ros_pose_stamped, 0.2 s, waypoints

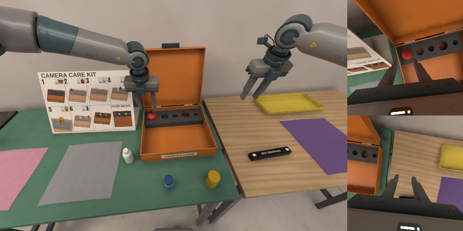R 627 -328 209, 20 2 -98, 10 -99 0, 47. L 644 123 136, 18 1 -98, 0 -100 -1, 55. Base. Head 0 44. Camera 138 -2 562, 72 0 -69, 0 -100 0
right_pose: {position: {x: 0.6274, y: -0.3285, z: 0.2092}, orientation: {x: -0.994, y: -0.050, z: -0.099, w: 0.005}}
right_gripper: {position: 0.0466}
left_pose: {position: {x: 0.6440, y: 0.1228, z: 0.1361}, orientation: {x: -0.996, y: 0.000, z: -0.092, w: 0.004}}
left_gripper: {position: 0.0554}
base: {forward: 0.0000, left: 0.0000, turn_left: 0.000}
head: {pan: -0.001, tilt: 0.760}

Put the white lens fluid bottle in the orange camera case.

right_pose: {position: {x: 0.6276, y: -0.3280, z: 0.2089}, orientation: {x: -0.994, y: -0.050, z: -0.099, w: 0.004}}
left_pose: {position: {x: 0.5943, y: 0.1398, z: 0.1345}, orientation: {x: -0.993, y: 0.096, z: -0.067, w: 0.004}}
base: {forward: 0.0001, left: 0.0000, turn_left: 0.000}
head: {pan: -0.003, tilt: 0.758}
